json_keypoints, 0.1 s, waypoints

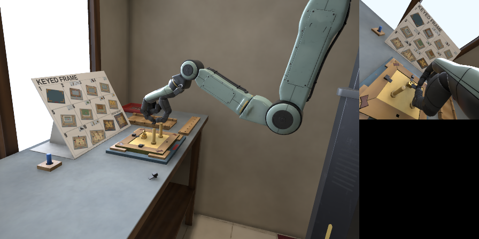R 504 321 93, 14 -3 -99, 74 67 9, 2, tips 23 39 128, 25 68 131, 8 54 76, -14 51 67. Base. Camera -340 678 374, 84 -47 -28, -47 -88 7
{"arm": {"points": [487.4, 324.1, 211.6, 496.0, 313.6, 91.9, 512.3, 328.5, 93.8], "thumb": [22.5, 39.5, 128.1], "index": [24.5, 67.7, 130.7], "middle": [8.4, 53.8, 75.7], "ring": [-13.6, 51.3, 67.4]}, "base": [0.0, 0.0, 0.000]}

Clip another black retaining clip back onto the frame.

{"arm": {"points": [534.1, 290.9, 212.0, 543.4, 281.3, 92.4, 558.2, 294.6, 94.1], "thumb": [23.4, 45.3, 125.8], "index": [25.5, 62.2, 128.1], "middle": [8.4, 53.8, 75.6], "ring": [-13.5, 50.5, 67.9]}}
